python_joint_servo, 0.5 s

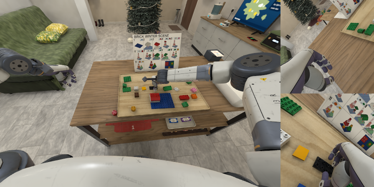R joints 94 21 -121 87 53 -46 81, 634 -55 820, 0 -1 -100, 99 17 0, 20, tips 17 22 106, 17 72 107, 6 43 74, -10 40 66, -22 39 60. L joints 62 95 -59 116 84 -56 15, 469 429 991, 0 0 -100, -99 17 0, 16, tips 15 -31 124, 24 -62 126, 6 -62 125, -10 -40 66, -22 -39 60. Torso joints 659. Base. Head 5 51. Camera 126 7 1365, 62 6 -78, 9 -100 0
right.servo_j([1.642, 0.359, -2.120, 1.525, 0.919, -0.799, 1.418])
right.gripper.move(0.020)
right.move_thumb(0.017, 0.022, 0.106)
right.move_index(0.017, 0.072, 0.107)
right.move_middle(0.006, 0.043, 0.074)
right.move_ring(-0.010, 0.040, 0.066)
right.move_little(-0.022, 0.039, 0.060)
left.servo_j([1.087, 1.655, -1.034, 2.032, 1.473, -0.970, 0.265])
left.gripper.move(0.016)
left.move_thumb(0.015, -0.031, 0.124)
left.move_index(0.024, -0.062, 0.126)
left.move_middle(0.006, -0.062, 0.125)
left.move_ring(-0.010, -0.040, 0.066)
left.move_little(-0.022, -0.039, 0.060)
torso.move(0.659)
base.move(0.000, 0.000, 0.000)
head.move(0.088, 0.896)

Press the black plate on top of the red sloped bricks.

right.servo_j([1.622, 0.348, -2.137, 1.507, 0.889, -0.782, 1.448])
right.move_index(0.016, 0.072, 0.107)
right.move_little(-0.021, 0.039, 0.060)
left.servo_j([1.089, 1.654, -1.031, 2.032, 1.475, -0.975, 0.265])
left.move_thumb(0.015, -0.032, 0.124)
left.move_middle(0.006, -0.063, 0.126)
left.move_little(-0.021, -0.039, 0.060)
torso.move(0.658)
